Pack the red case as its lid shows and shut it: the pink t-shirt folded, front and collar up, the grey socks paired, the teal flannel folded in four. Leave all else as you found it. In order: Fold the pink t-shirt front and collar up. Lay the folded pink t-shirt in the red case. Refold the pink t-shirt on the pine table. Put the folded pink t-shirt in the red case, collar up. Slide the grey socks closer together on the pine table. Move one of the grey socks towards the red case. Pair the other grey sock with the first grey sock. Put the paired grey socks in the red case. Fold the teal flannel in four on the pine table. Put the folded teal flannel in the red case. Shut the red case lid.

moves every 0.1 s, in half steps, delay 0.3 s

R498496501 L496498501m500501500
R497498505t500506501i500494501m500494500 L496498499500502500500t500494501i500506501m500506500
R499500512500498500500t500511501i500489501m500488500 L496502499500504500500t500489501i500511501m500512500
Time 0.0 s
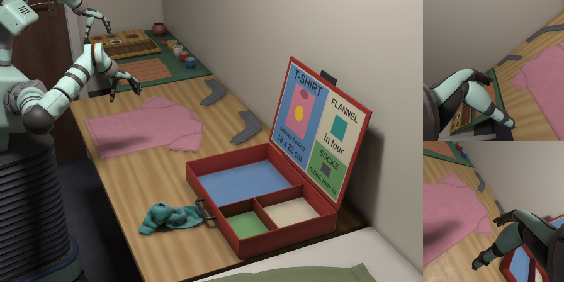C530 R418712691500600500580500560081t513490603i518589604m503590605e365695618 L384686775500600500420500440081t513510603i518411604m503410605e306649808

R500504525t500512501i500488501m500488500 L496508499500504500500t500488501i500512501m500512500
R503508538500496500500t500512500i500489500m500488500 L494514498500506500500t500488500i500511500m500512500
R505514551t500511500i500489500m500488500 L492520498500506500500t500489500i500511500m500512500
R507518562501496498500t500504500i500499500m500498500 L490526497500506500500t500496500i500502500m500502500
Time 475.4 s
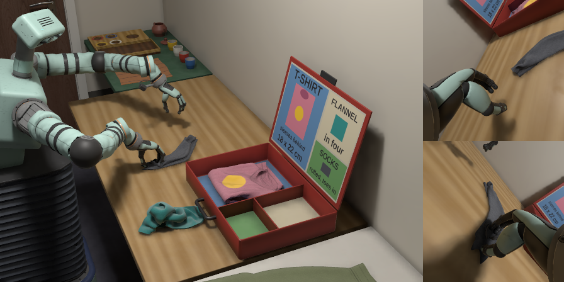C530 R440771674508600503590491543035t512516604i518563605m503564605e404708591 L456752737500600500401500516035t513484605i518437605m504437605e378721790

Rt502500501
R499506502t501503500i500496500m500495500
R501506502t501505500i500493500
R503506503m500495500
R503506503t501505500i500493500m500495500
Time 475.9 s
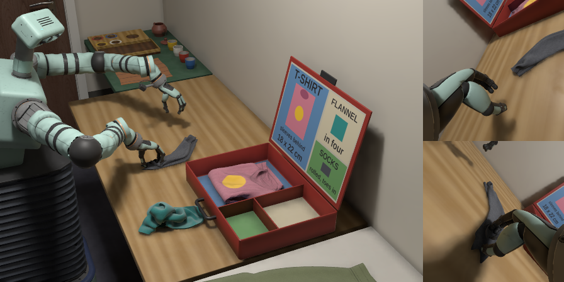C530 R440771674507600503590492543034t512516605i518562606m504563605e404708591 L456752737500600500401500516035t513484605i518437605m504437605e378722790

R501506502t501505500i500493499m500495500
R502506501i500493499m500496500
R502506501t500505500i500493499m500496500
R503506503t500505500m500496501
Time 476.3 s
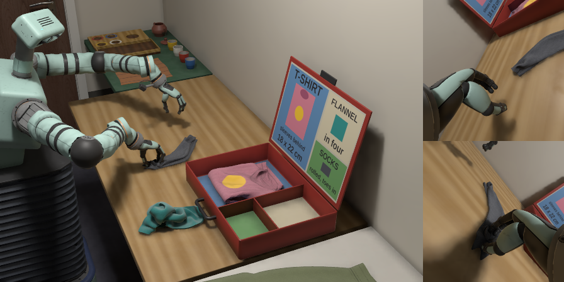C530 R441771675508600503590492543023t512520605i518555606m504557605e405708592 L456752737500600500401500516035t513484605i518437605m504437605e378722790

R503506503t500505500i500495500m500496501
R501506502t500505500i500495500m500496501
R501506502t500505500i500495500m500496500
R501506502t500506500i500495500m500496500
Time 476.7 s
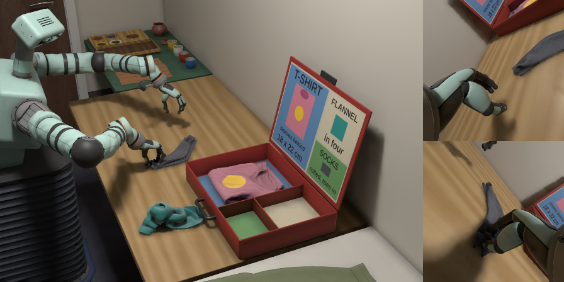C530 R442771675508600503590491543012t513525605i518549605m504551605e405709592 L456752737500600500401500516035t513484605i518437605m504437605e378721790

R501506502t500506500i500495500m500496501
Rt500507500i500494499m500496501
Rt500503499i500495498m500496500
R498508499t500509498m500499500
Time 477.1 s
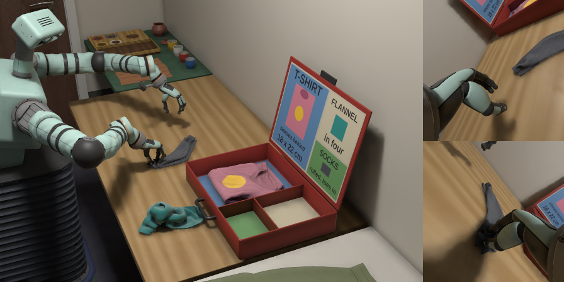C530 R443771676508600504590491543005t513528606i518544606m504546605e406709593 L456752737500600500401500516035t513484605i518437605m504437605e378721790

Rt502522492i498489495m500495497e504498501
Rt504535483i497481490m500491495
Rt506542474i497473484m501487493
R499506498500502500500
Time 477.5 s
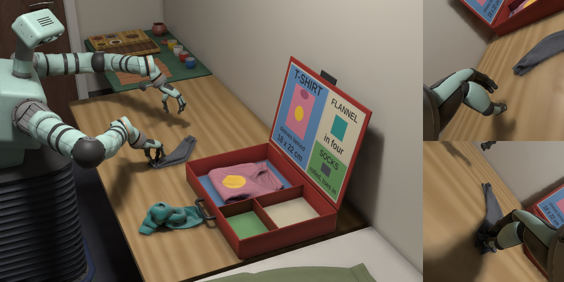C530 R443771676508600504590491544001t512529606i517542605m503544605e406709593 L456752737500600500401500516035t513484605i518437605m504437605e378722790

hold
hold
Rt507541475
hold
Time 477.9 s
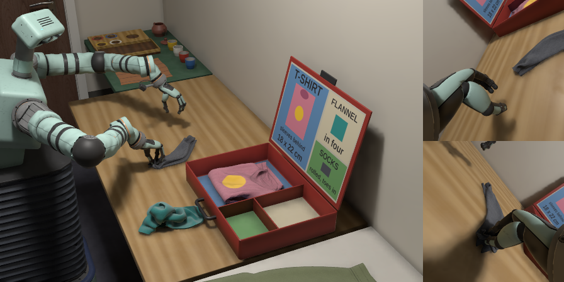C530 R443771675508600504590491543000t512531605i518541605m503541603e406708593 L456752737500600500401500516035t513484605i518437605m504437605e378722790

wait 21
R499502502499500504500
R499496502496500507500
R501488502496500509500
R501480502496500509500
R502478501496500509500
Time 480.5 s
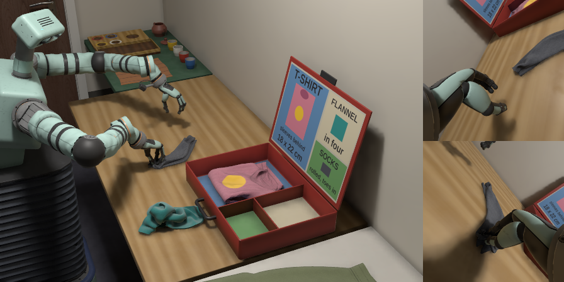C530 R443771675505600503590494543000t512531605i518541605m503541603e406708593 L456752737500600500401500516035t513484605i518437605m504437605e378722790

R501478502493500511500
R503480505492498516500
R509482506491498520500
R511484507488500522500
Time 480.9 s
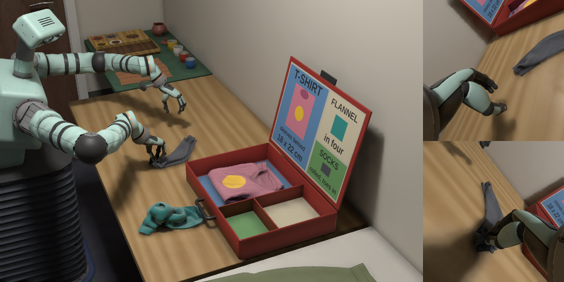C530 R444767676497600499590503543000t512531605i518541605m503541603e408706595 L456752737500600500401500516035t513484605i518437605m504437605e378721790

R513484507488498522500
R514486510490498522500
R514488510488500522500
R512490509488500522500t507541475
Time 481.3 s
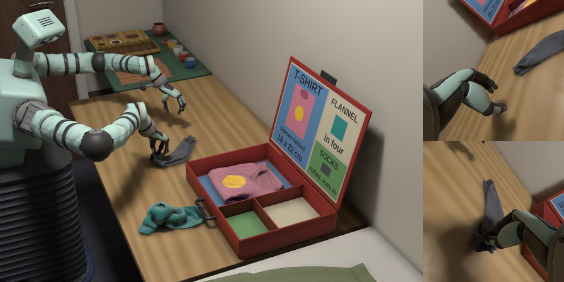C530 R446764677481598491588521543000t512531605i518541605m503541603e412706599 L456752737500600500401500516035t513484605i518437605m504437605e378721790

R512492509488498522500
R514496510488498522500
R514498508488498522500
R512498509488498522500
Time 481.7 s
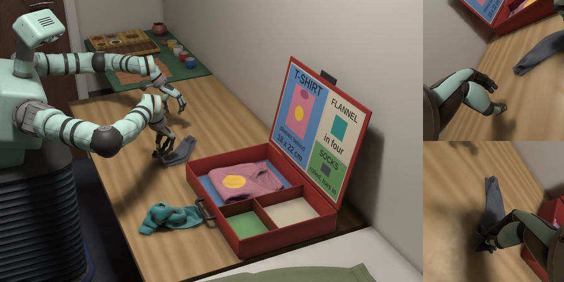C530 R449762678465592482582540541000t512532605i518541605m503541603e418707607 L456752737500600500401500516035t513484605i518437605m504437605e378721790

R512500509488500522500
R513500507488500522500
R513500507488498522500
R510502509488498522500
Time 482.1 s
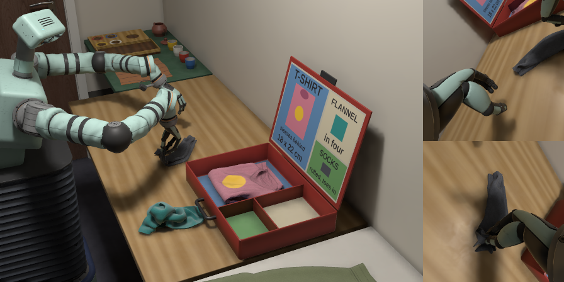C530 R452762680449582474573557537000t512532605i518541605m503541603e423709616 L456752737500600500401500516035t513484605i518437605m504437605e378721790

R510504509488500522500
R511504507489500520500
R509506506489500518500
R507508506490500516500
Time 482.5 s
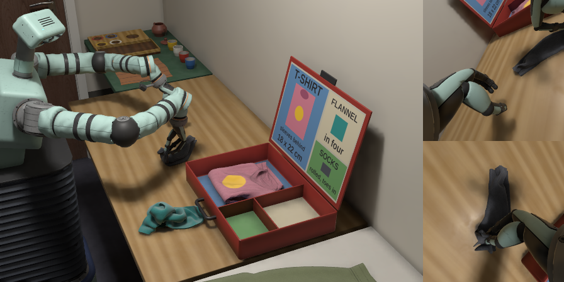C530 R455763681436569467561572532000t511532605i518541605m503541603e427710626 L456752737500600500401500516035t513484605i518437605m504437605e378721790

R503506505492500514500
R499500504496500509500
R498498501
hold
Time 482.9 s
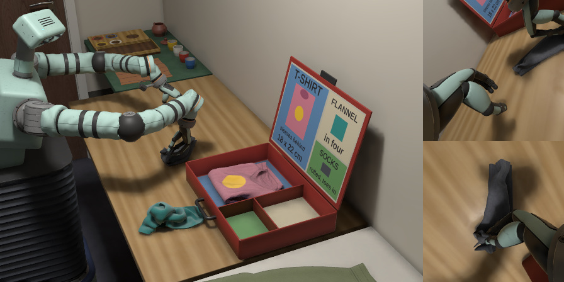C530 R456765682427557462551582526000t511532605i518541605m503541603e430711635 L456752737500600500401500516035t513484605i518437605m504437605e378721790

hold
R499498502501498496500
R503498505504496493500
R505500505505496489500
R506502508505496487500
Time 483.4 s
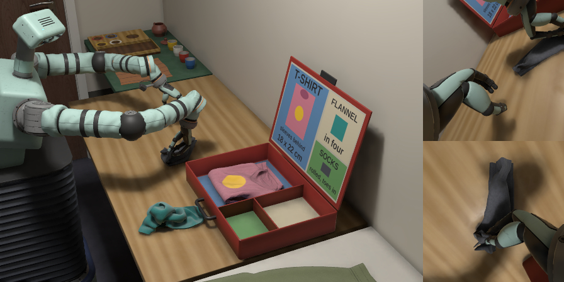C530 R457765682427556462550583526000t511532605i518541605m503541603e430711636 L456752737500600500401500516035t513484605i518437605m504437605e378721790

R506502508507496489500
R506504508507496489500
R504502507505498489500
R503500505504498491500
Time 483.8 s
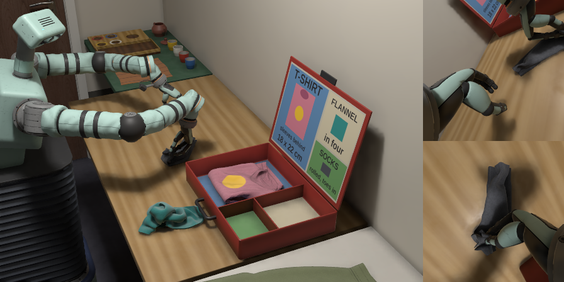C530 R459766684433563462555577531000t511532605i518541605m503541603e430712635 L456752737500600500401500516035t513484605i518437605m504437605e378721790

hold
hold
hold
Rt506536479i496477487m501493496
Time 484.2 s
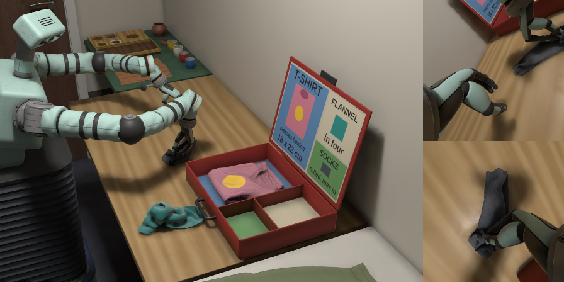C530 R460767685438569463560572535000t511532605i518541605m503541603e429713633 L456752737500600500401500516035t513484605i518437605m504437605e378721790

R496494499t503519491i498493495m501503499
R494492498t502496499i499511500m500514502
R492492498t502487500i500517500m501515502
R492492498t502485500i501516500m501515502
R494492500m501508501
R494492500t500496500i500503500m500503500
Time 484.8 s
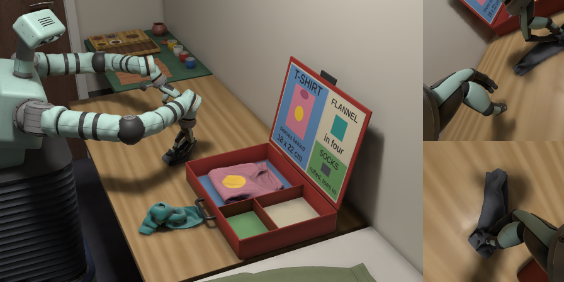C530 R460767685438569463560572535004t511532604i517547605m503549604e429713632 L456752737500600500401500516035t513484605i518437605m504437605e378721790

R492492498
R494492498t500501500i500499500
Rt500501500i500499500m500499500
R501494502
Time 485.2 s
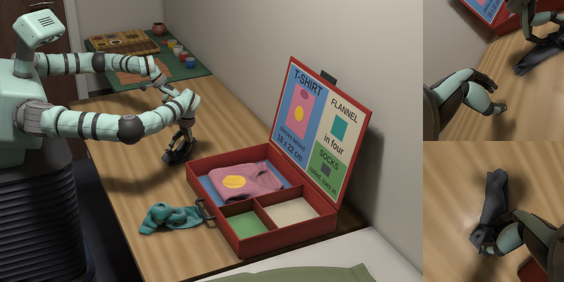C530 R459766684438569463560572535028t513519604i518560605m504559605e429712631 L456752737500600500401500516035t513484605i518437605m504437605e378721790

R507492506
R512488509
R515486512
R512486511
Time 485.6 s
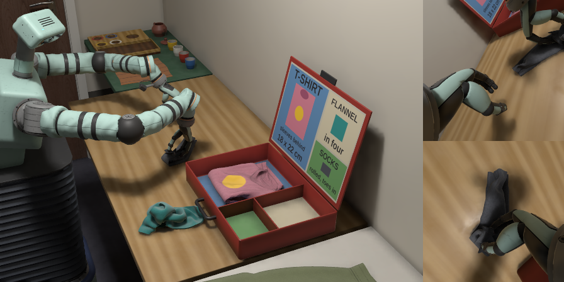C530 R459765684438569463560572535026t513520604i518559605m504559605e429712632 L456752737500600500401500516035t513484605i518437605m504437605e378721790

R508484508501500498500
R503480505507498489500
R496474499511496480500
R493470496514494477500
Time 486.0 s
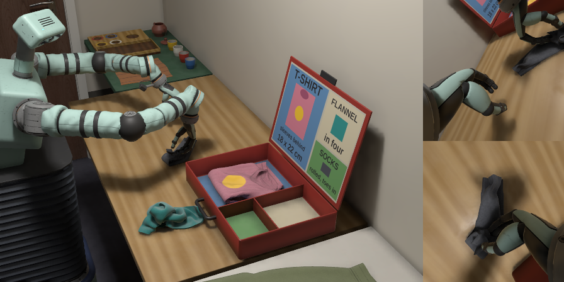C530 R463763687438569463560572535026t513520604i518559605m504558605e430711636 L456752737500600500401500516035t513484605i518437605m504437605e378721790

R492466498516494477500
R494468500514496479500
R494470500513496481500
R494476498511496482500
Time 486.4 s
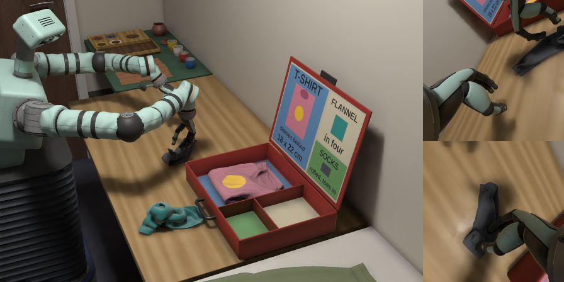C530 R463758687450580468568559543026t513520604i518559605m504558605e428709627 L456752737500600500401500516035t513484605i518437605m504437605e378721790

R494484498508496486500
R496490501506498493500
hold
hold
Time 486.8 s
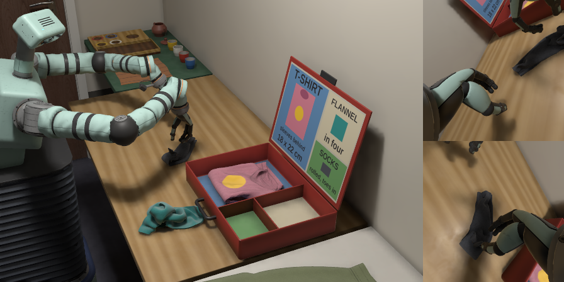C530 R463753687464590474574544550026t513520604i518559605m504558605e425708620 L456752737500600500401500516035t513484605i518437605m504437605e378721790

hold
hold
R494498498503502495500m500501500
R491498496505502489500
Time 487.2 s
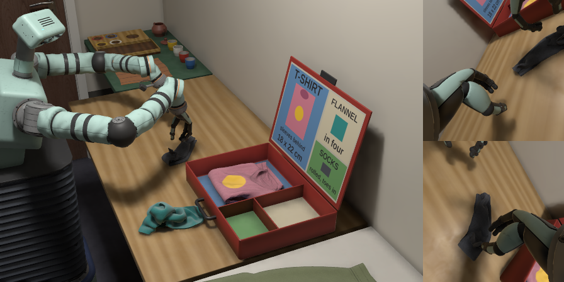C530 R463753687465591476574542552026t513520604i518559605m504558605e425708620 L456752737500600500401500516035t513484605i518437605m504437605e378721790

R486500492507502487500
R482502489510502486500
R479506486510504484500
R477508486511504482500
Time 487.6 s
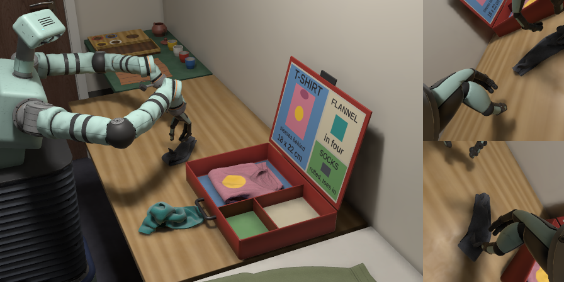C530 R462753686470593479577537552026t513520604i518559605m504559605e423708616 L456752737500600500401500516035t513484605i518437605m504437605e378721790

R473510485511504480500
R473510485511504480500
R473512485513504481500
R475512485514506479500
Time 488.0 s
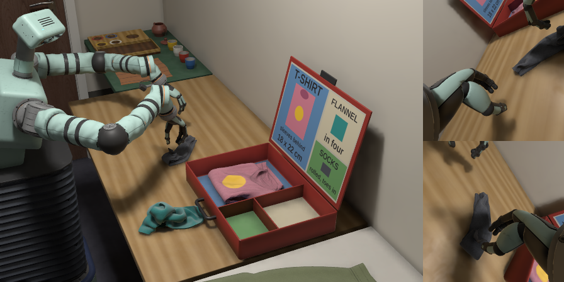C530 R458756683482598487582522552027t513520604i518559605m504559605e417708606 L456752737500600500401500516035t513484605i518437605m504437605e378721790

R479512486514506479500
R480514489511504480500
R484512492511504480500
R489512493511504482500
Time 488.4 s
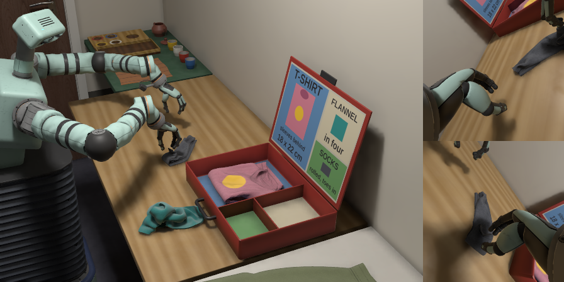C530 R453759680498600498587503550027t513520604i518559605m504559605e410707597 L456752737500600500401500516035t513484605i518437605m504437605e378721790

R492514498507502487500
R494514500504500493500
R496514501503500497500
R498516499503500497500
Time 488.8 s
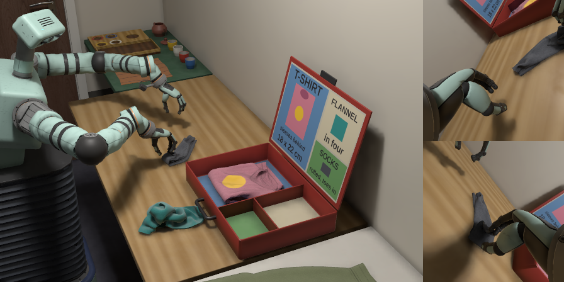C530 R451763678512599506587487547027t513520604i518559605m504559605e407708594 L456752737500600500401500516035t513484605i518437605m504437605e378721790

R498518499502500494500
R496516501502500494500
R496514501503500497500
R498512499503500497500
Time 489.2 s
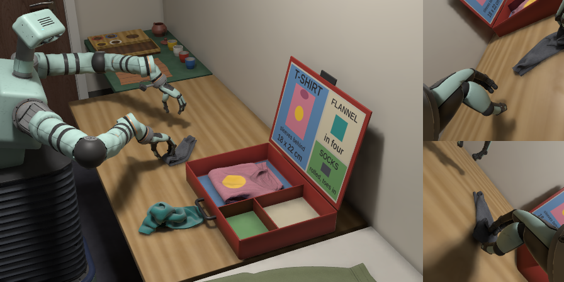C530 R451767678515598509586482547027t513520604i518559605m504559605e406710593 L456752737500600500401500516035t513484605i518437605m504437605e378721790

R498508499501500496500
R498504501i500501500
hold
R498502499500500500500
